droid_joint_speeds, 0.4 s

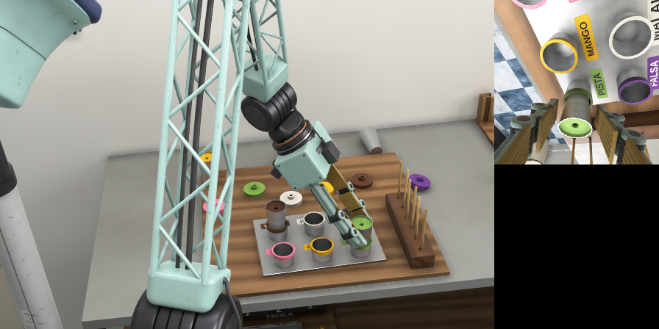R joints 1 27 138 -67 36 153, 524 -190 90, -2 -54 -84, 100 -3 0, 61. Torso joints 49. Base. Camera -603 -329 1047, 78 26 -57, 27 -96 -7

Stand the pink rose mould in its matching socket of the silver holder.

[0.00, -0.11, -0.04, 0.18, 0.07, -0.23, 0.65, 0.000, 0.000, 0.000, 0.000]
